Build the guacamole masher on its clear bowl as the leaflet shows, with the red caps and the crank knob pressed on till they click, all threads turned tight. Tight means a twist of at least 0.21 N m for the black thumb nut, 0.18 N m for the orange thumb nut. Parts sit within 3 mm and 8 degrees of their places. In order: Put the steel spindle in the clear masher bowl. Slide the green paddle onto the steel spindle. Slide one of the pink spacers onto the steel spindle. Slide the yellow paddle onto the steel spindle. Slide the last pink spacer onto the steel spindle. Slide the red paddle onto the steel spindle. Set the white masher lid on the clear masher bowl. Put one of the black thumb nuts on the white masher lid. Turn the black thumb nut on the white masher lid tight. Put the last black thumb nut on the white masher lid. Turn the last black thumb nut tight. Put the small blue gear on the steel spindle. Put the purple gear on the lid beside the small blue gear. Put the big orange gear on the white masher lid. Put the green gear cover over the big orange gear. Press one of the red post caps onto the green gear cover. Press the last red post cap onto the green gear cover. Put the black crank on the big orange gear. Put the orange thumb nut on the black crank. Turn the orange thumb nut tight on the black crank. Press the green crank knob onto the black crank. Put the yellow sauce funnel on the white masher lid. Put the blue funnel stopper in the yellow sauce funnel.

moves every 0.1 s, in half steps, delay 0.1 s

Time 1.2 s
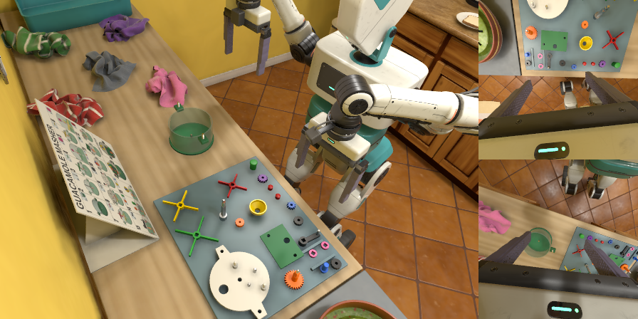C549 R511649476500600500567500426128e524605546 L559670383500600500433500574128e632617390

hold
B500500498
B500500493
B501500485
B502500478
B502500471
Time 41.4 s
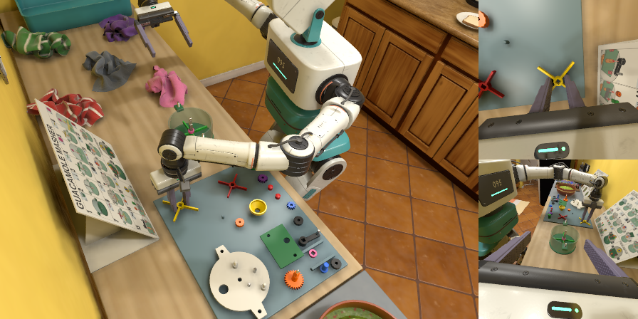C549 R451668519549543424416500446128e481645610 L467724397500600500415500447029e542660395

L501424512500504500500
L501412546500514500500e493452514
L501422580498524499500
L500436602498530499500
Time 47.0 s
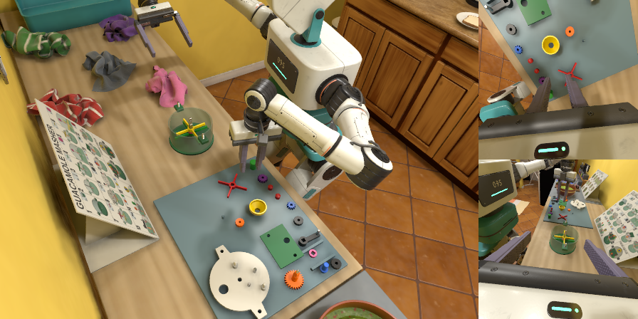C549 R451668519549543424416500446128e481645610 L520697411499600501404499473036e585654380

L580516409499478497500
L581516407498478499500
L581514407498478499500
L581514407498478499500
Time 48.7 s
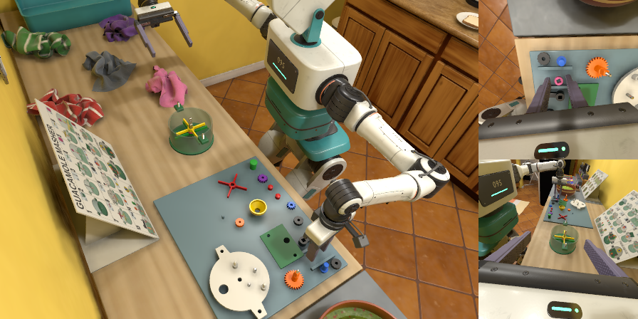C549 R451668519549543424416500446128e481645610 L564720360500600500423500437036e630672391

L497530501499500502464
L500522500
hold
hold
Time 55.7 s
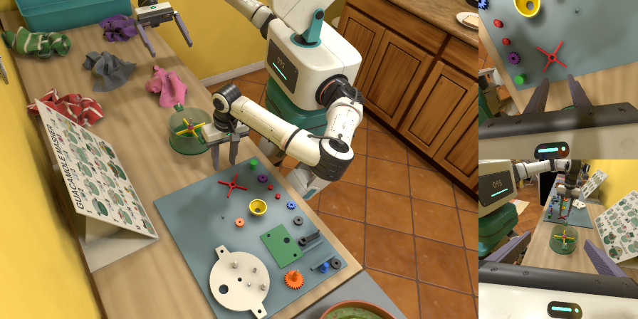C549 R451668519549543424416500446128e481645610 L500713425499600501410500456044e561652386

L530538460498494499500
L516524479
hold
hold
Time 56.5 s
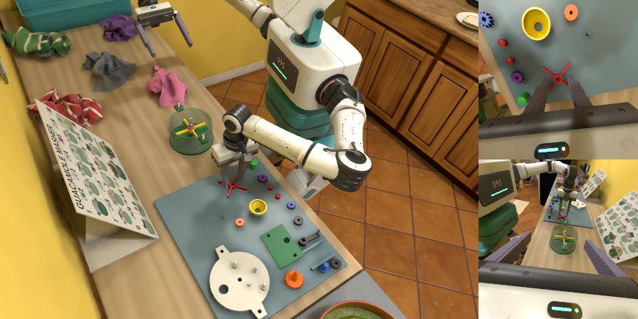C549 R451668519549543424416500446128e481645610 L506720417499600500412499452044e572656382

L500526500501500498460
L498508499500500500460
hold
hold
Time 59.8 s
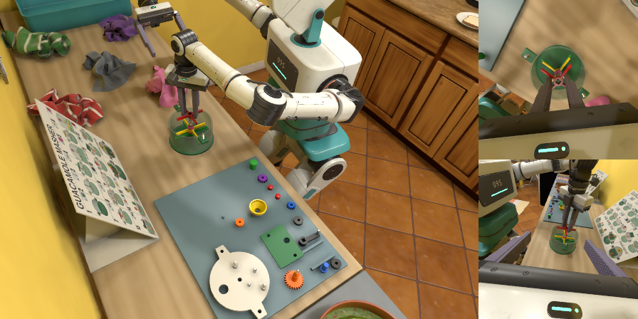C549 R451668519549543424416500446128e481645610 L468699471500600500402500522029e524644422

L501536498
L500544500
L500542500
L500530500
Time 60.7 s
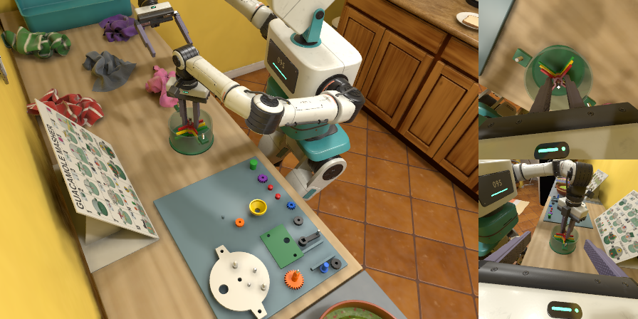C549 R451668519549543424416500446128e481645610 L469711471500600500402500521029e523649420

hold
L500500500
hold
hold
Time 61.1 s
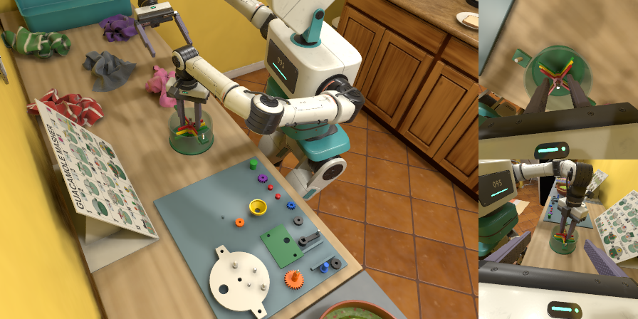C549 R451668519549543424416500446128e481645610 L468711471500600500402500522042e523650420

hold
L500462500
L502422496
L511410474499502502500
L523422444500506500540e535462469
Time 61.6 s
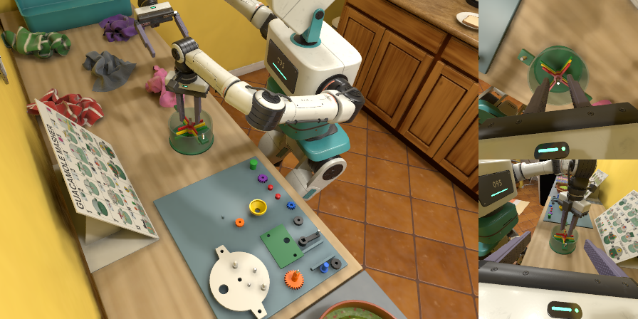C549 R451668519549543424416500446128e481645610 L468702470500600500402500521042e524646421

L533458411501508498540e550480440
L541492393500510500540
L545512386500512500540
L545516386500512500540
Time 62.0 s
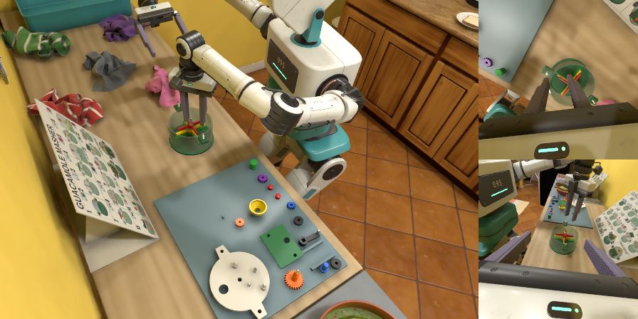C549 R451668519549543424416500446128e481645610 L475692453499600500404499527050e534642409

L545518386499510497540
L545518386499510497540
L546516387498512499500
L545516386498512499500
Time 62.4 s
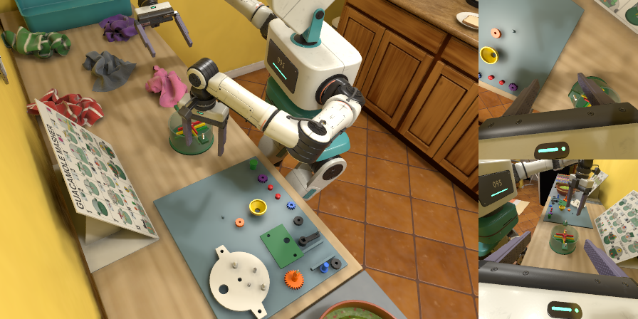C549 R451668519549543424416500446128e481645610 L485696427500600501406499535103e550647393

L545518386498510499500e571516465
L545518386498510499500
L545516386498512499500
L545516386498512499500
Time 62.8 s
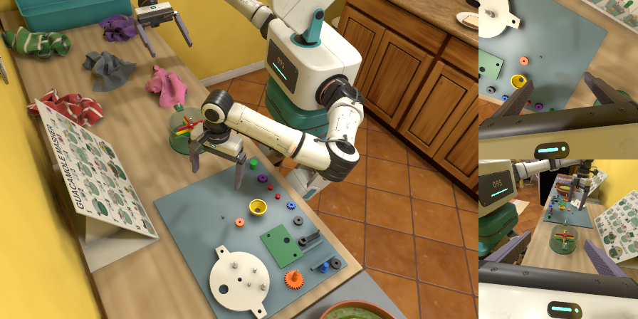C549 R451668519549543424416500446128e481645610 L495700402500600500410499543122e566652384

L545516386500510500500
L545516386500510500500
L545518386498512499500
L545516386498512499500
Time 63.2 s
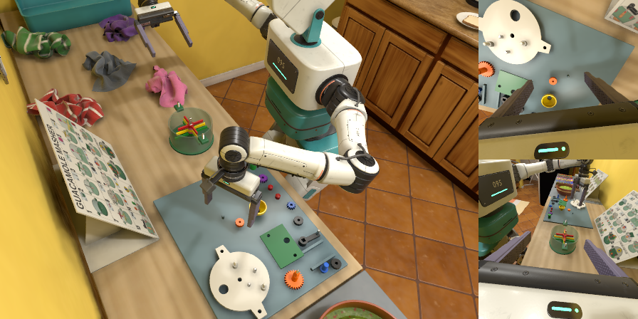C549 R451668519549543424416500446128e481645610 L505703376500600501414499551122e577657381

L543518385498512499500e519500499
L542520391497510501500
L534522410497508501500
L524524433498506499500
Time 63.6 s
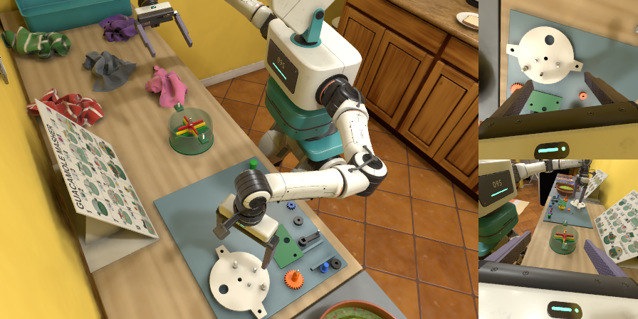C549 R451668519549543424416500446128e481645610 L514707351500600501419499558122e581658380

L510516464
L503506490
hold
hold
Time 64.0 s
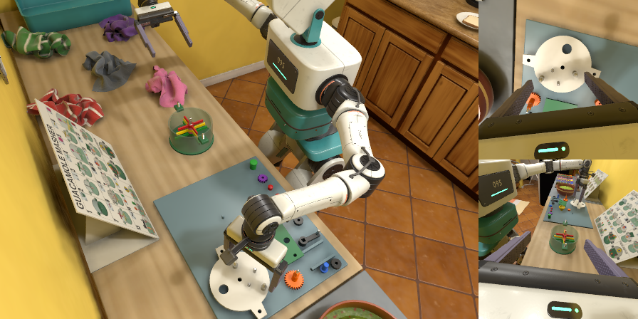C549 R451668519549543424416500446128e481645610 L518711342500600501420500560122e580659380

hold
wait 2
L497498501
hold
L499500502500502500500
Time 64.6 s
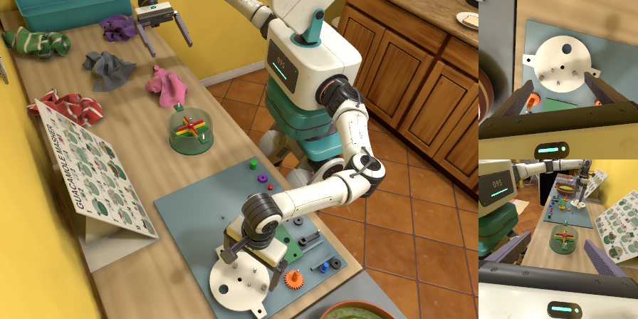C549 R451668519549543424416500446128e481645610 L518711342500600500420500560122e581659380

hold
hold
L501520498
L501538498
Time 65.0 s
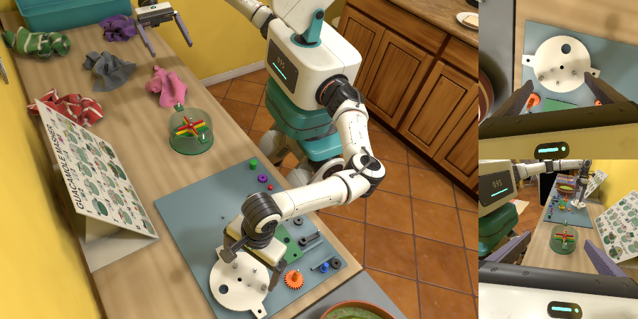C549 R451668519549543424416500446128e481645610 L518711342500600500421500561122e581659380

L501542498
L501534498
L502518501
L500506500
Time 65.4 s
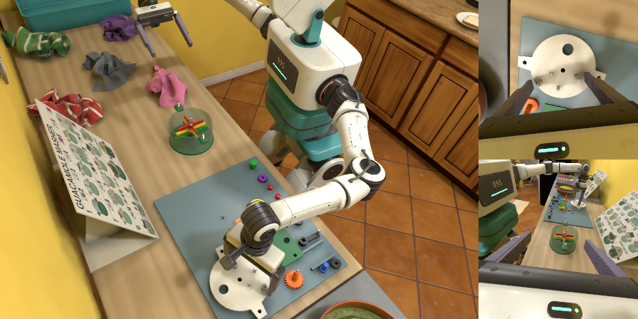C549 R451668519549543424416500446128e481645610 L518719342500600500421500561122e582662380

hold
L500500500499500502460
L500500500499500502460
L500498500500500500460
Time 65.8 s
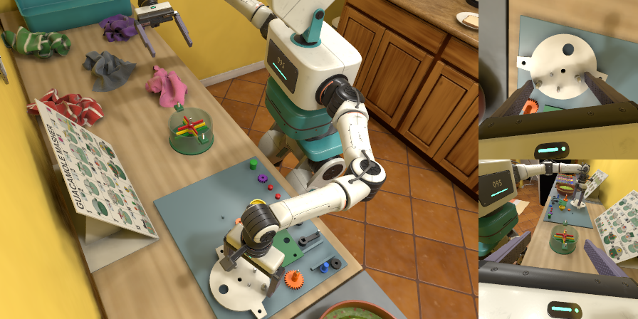C549 R451668519549543424416500446128e481645610 L518720342500600500421500561122e582662380

L500500500500500500460
L500500500500500500490
L500500500500500500490
L500500500500500500490
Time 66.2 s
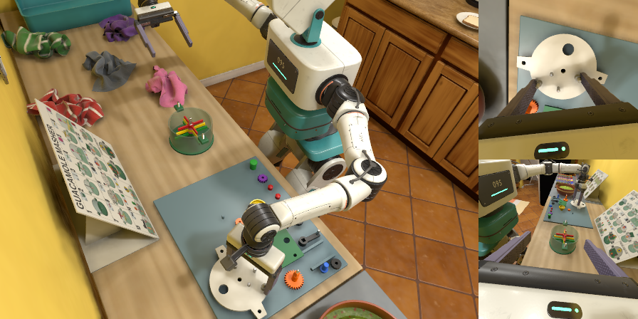C549 R451668519549543424416500446128e481645610 L518720342499600500421500561105e583662380

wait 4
L500462504
L495428513
L483420545
L473434581
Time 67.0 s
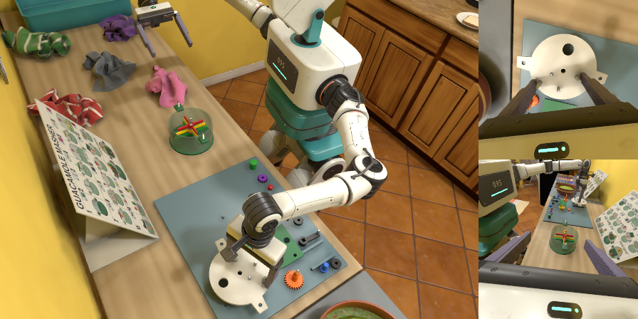C549 R451668519549543424416500446128e481645610 L517710344499600500421499561105e582660380

L465452601
L463468609
L461476613503500499500e484484505
L461476613
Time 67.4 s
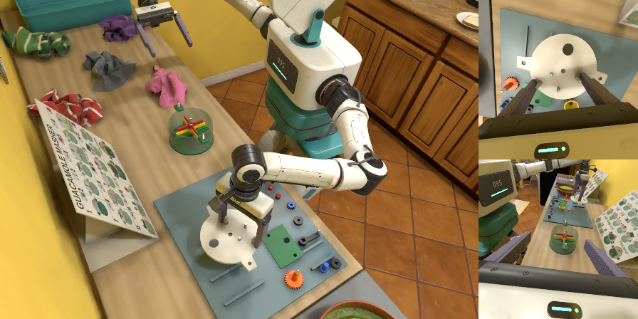C549 R451668519549543424416500446128e481645610 L510700367500600499421500561105e581657380

L461476613
L463478614
L461478613
L461476613e450462521
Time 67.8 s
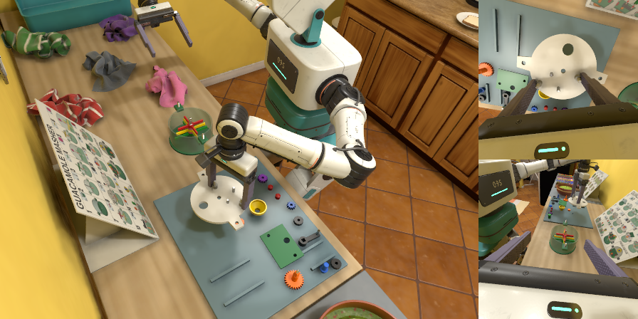C549 R451668519549543424416500446128e481645610 L501695392500600499421500561105e573653382

L461476613e449454527
L463476614e443464531
L461478613e438470535
L462476611
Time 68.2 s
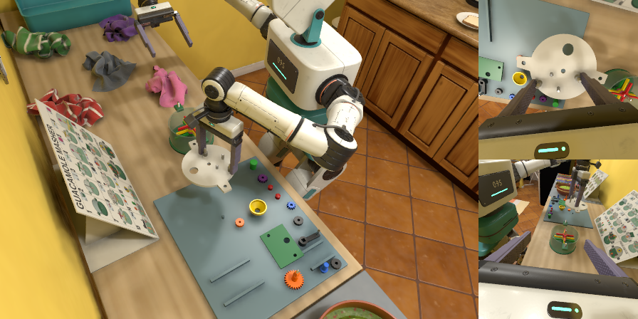C549 R451668519549543424416500446128e481645610 L493690417500600500421500561105e561645388

L462476611
L462476611
L462476611500498500500
L462478611
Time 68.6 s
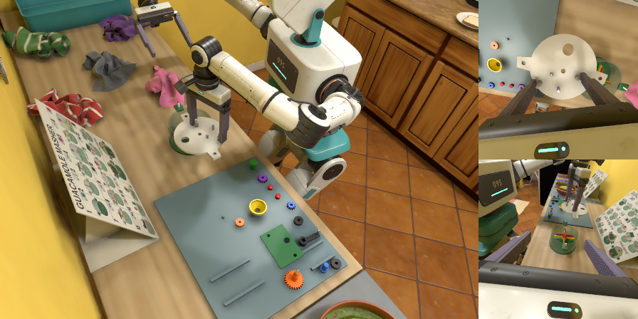C549 R451668519549543424416500446128e481645610 L485685441500600500420501561105e546639399

L461482613e442474576
L463490609e448480577
L469522592e457500561
L475556568e467518537
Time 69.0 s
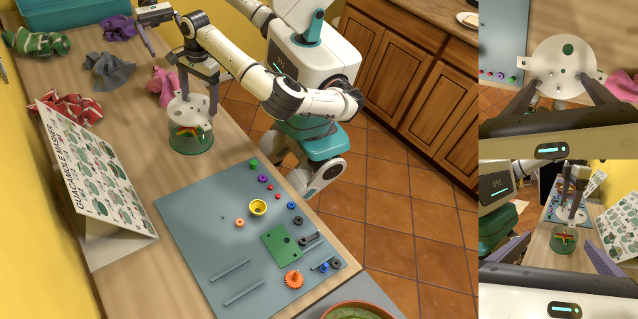C549 R451668519549543424416500446128e481644610 L477683466501600499420501560105e532634416

L486570535
L496564512
L501538498
L501512498
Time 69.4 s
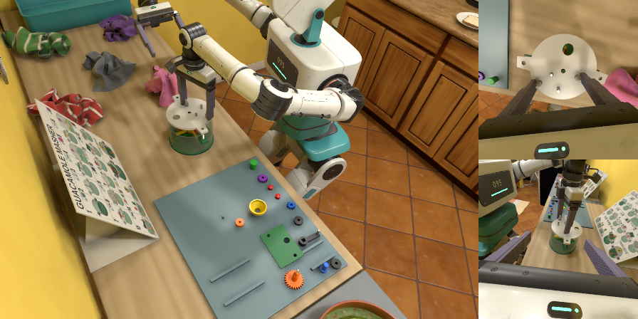C549 R451668519549543424416500446128e481645610 L474696473501600500420501560105e527639421

hold
hold
L501508498
L501516498501502503500
L500520500
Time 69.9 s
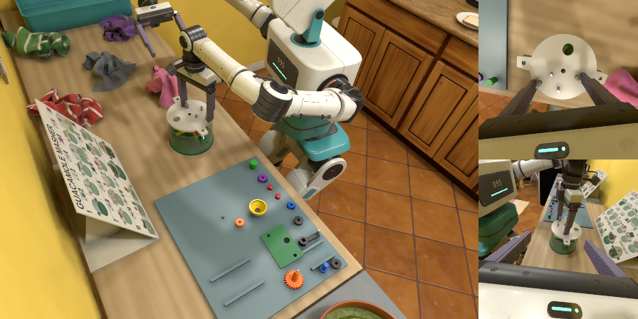C549 R451668519549543424416500446128e481645610 L474698473500600500420500560105e527640420

L502518501500500500500
L500520500
L500520500
L500512500
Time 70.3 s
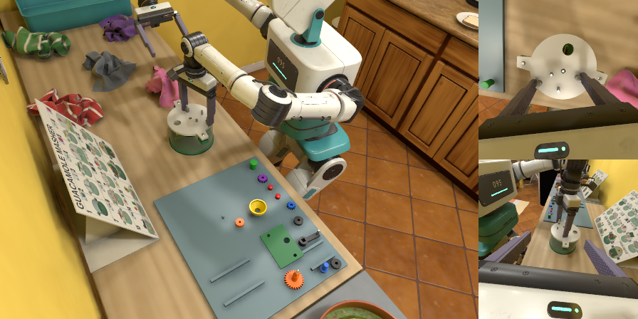C549 R451668519549543424416500446128e481645610 L474702473500600500421500561105e526642419

hold
hold
L500502500500500500515
hold
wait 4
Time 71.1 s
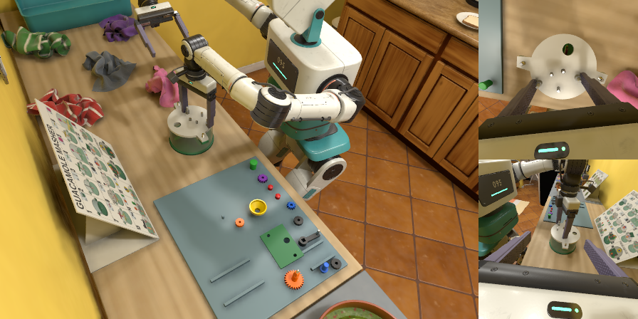C549 R451668519549543424416500446128e481645610 L474704473500600500420500561105e526643419

hold
hold
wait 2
L500460500
L501420498
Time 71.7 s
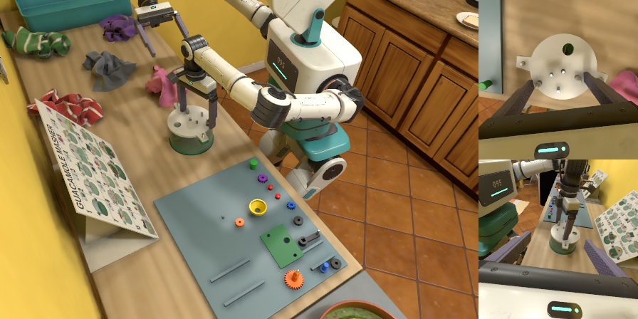C549 R451668519549543424416500446128e481645610 L474704473500600500420500561120e526643419

L506396494
L517396482
L544426455e542464468
L571464426500500500460e566476431
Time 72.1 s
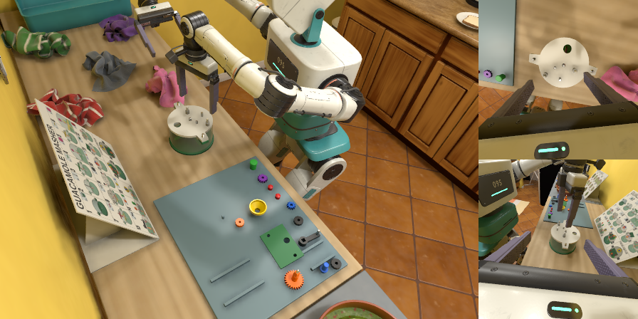C549 R451668519549543424416500446128e481645610 L476684471500600500420500561120e529634420

L583492411500500500460e580494413
L584506409501500498460e583510415
L585512412e585520421
L586514410499500497460e590526428
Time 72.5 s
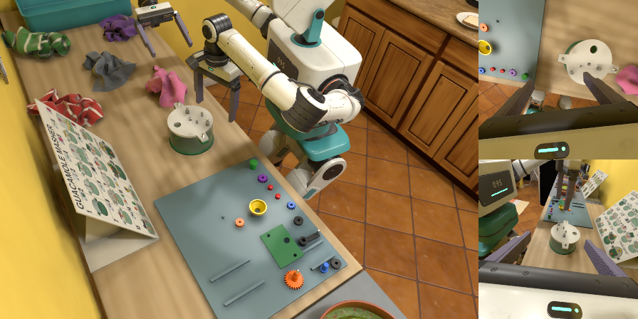C549 R451668519549543424416500446128e481645610 L493679453499600501420499561107e546632403

L586514410499500497460
L586514410499500497475
L586514410
L586514410
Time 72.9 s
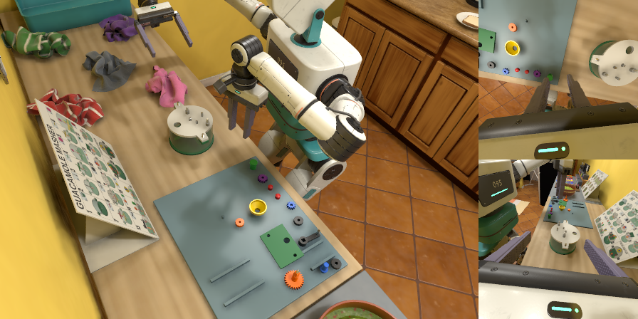C549 R451668519549542424416500446128e481645610 L511682433499600501421499561042e567639388

L586514410e605544472
L583512412e600544483
L571510426e585536493
L556508441e572520502
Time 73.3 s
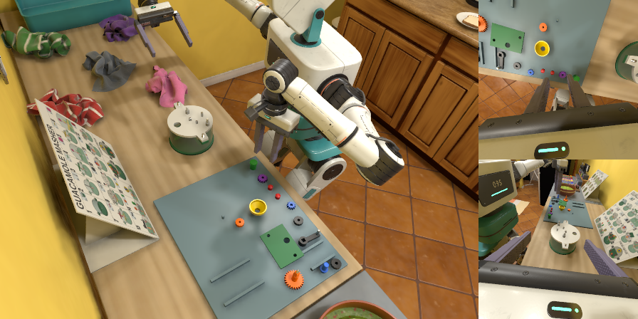C549 R451668519549543424416500446128e481645610 L530685414499600501421499561042e590650381

L548508448e566506508
L542508454e558502510
L536508462e549504510
L530506468e538506509
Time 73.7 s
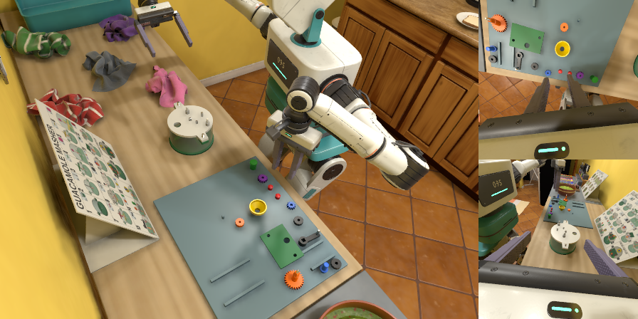C549 R451668519549543424416500446128e481645610 L541686402500600501421499561042e605653382

L527506471e529504509
L518506478e521502507
L508504489e512500504
hold
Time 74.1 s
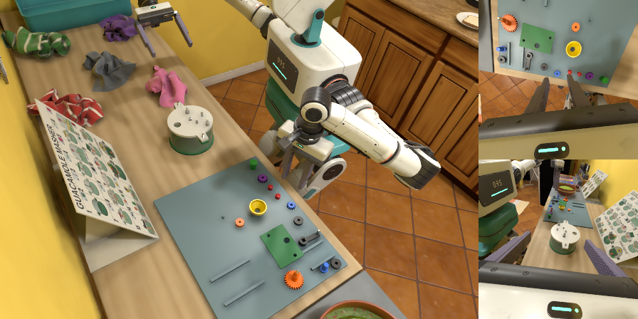C549 R451668519549543424416500446128e481645610 L546688396500600501421499561042e613654384

hold
L497528496498502499500
L496560491
L498584487
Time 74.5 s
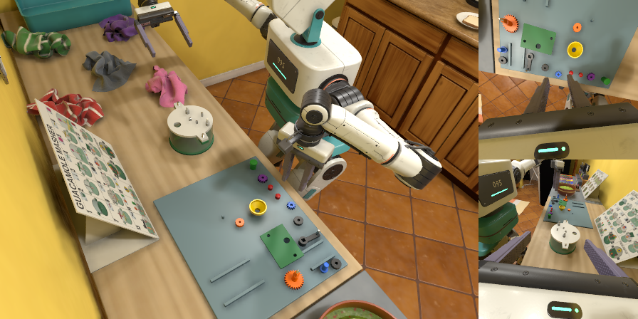C549 R451668519549543424416500446128e481645610 L546690395500600500421500561042e613656384

L502594483
Re498500499 L519586476e531572510
L537572472e546566520
L548562469e556558527
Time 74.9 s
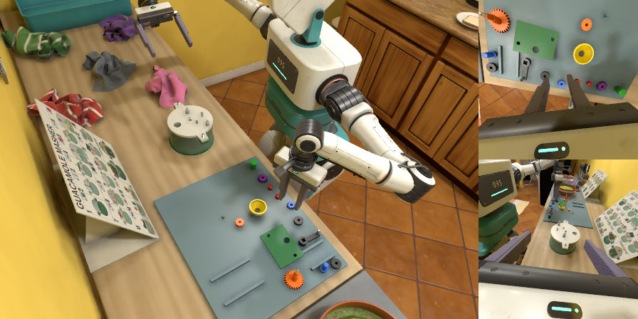C549 R451668519549543424416500446128e481645610 L547709392500600500421500562042e616669384

L542544477e541540524
L520520488498500499500e519518512
Le505504503
hold
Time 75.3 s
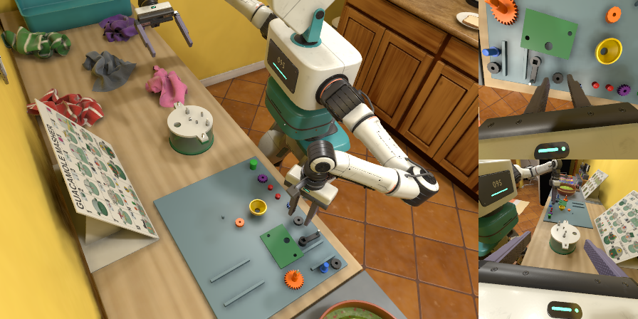C549 R451668519549543424416500446128e481645610 L555719386500600500421500561042e625679389

hold
L500520500
L502538501502500501460e511500508
L502528501502500501460
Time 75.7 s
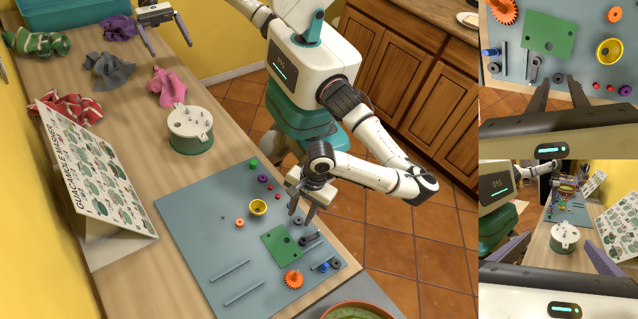C549 R451668519549543424416500446128e481645610 L555720386500600499421501561042e625679389

L500508500500500500460
L498500499500500500470
L500500500
hold
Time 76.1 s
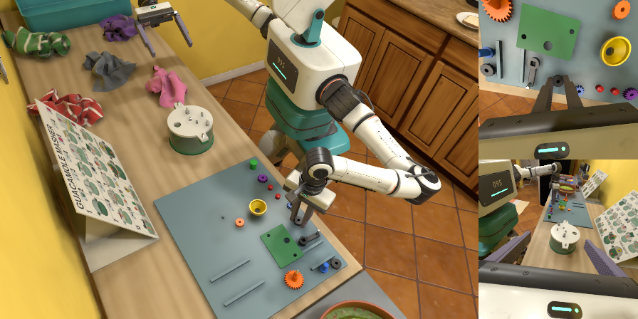C549 R451668519549543424416500446128e481645610 L555724386500600500421500562025e627679390

hold
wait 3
L496462503500496500500
L489426508500484500500
L471422525500454500500
